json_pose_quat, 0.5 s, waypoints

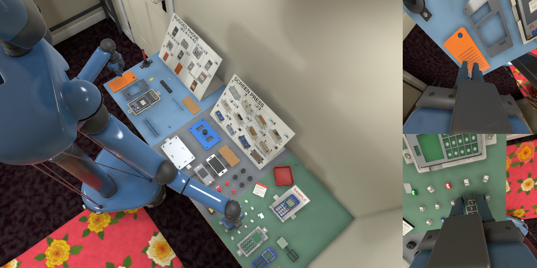R 349 -761 21, -1 -21 -98, -100 0 1, 36. L 366 273 93, 0 0 -100, -73 -69 0, 13. Base. Camera 146 -769 1407, 25 32 -92, 79 -61 0
{"right": {"position": [0.349, -0.761, 0.021], "rotation": [0.077, 0.705, -0.701, 0.071], "gripper": 0.036}, "left": {"position": [0.366, 0.273, 0.093], "rotation": [0.002, -0.918, 0.396, 0.001], "gripper": 0.013}, "base": [0.000, 0.000, 0.000]}

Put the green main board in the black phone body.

{"right": {"position": [0.349, -0.762, 0.021], "rotation": [0.073, 0.707, -0.699, 0.075], "gripper": 0.028}}
